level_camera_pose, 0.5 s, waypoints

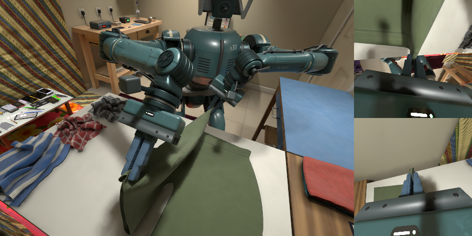R -63 268 175, -33 67 -66, -90 0 44, 5. L 163 362 525, -29 94 18, -80 -34 49, 8. Base. Camera 1275, 4 62 78, 100 -7 0
R484567294467567434410500544005 L541590381471594518420466549008 B500500500

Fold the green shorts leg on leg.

R468567302464567436413500549007 L530590386472594519423466554005 B518519529
